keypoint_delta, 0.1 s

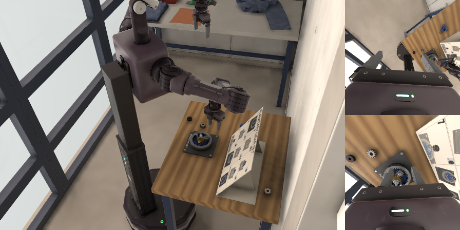R 134 1306 1296, -1 100 0, 68 1 -73, 50. L 96 947 1701, 0 100 0, 49 0 -87, 110. Base. Camera 1428, -5 68 73, 100 7 0

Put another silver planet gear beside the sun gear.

R488510541492499496509499500 L500500501500500499500500499 B500500500
